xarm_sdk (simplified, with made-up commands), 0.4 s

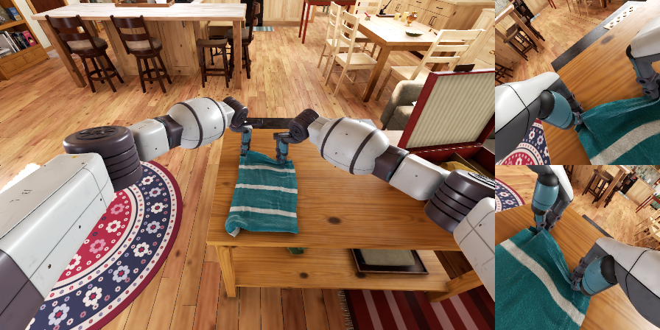R 874 -153 807, -14 1 -99, 98 16 -14, 0, tips 22 49 154, 31 63 155, 7 62 154. L 936 9 808, -19 0 -98, -97 17 19, 0, tips 21 -52 153, 30 -66 156, 7 -59 152. Base. Head 0 45. Camera 195 0 1449, 71 0 -71, 0 -100 0
right.set_servo_cartesian([874.0, -152.8, 806.9, -172.1, -2.1, 98.9])
right.set_gripper_position(0)
right.move_thumb(21.9, 49.0, 153.8)
right.move_index(31.5, 63.1, 155.1)
right.move_middle(6.6, 61.6, 153.9)
left.set_servo_cartesian([936.1, 8.8, 808.0, 169.0, -2.1, -99.5])
left.set_gripper_position(0)
left.move_thumb(20.5, -51.7, 153.4)
left.move_index(30.5, -65.7, 155.9)
left.move_middle(6.6, -58.8, 151.6)
base.move(0.0, 0.0, 0.0)
head.move(-0.1, 45.0)

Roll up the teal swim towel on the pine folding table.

right.set_servo_cartesian([874.0, -153.3, 806.7, -172.1, -2.0, 98.9])
right.set_gripper_position(2)
right.move_thumb(26.4, 86.2, 136.3)
right.move_index(27.6, 37.4, 142.7)
right.move_middle(6.8, 50.7, 147.7)
left.set_servo_cartesian([942.2, 9.5, 806.9, 171.1, -1.9, -100.2])
left.move_thumb(26.2, -87.4, 136.5)
left.move_index(28.2, -37.6, 143.1)
left.move_middle(6.9, -53.4, 148.5)
base.move(0.0, -0.1, 0.0)
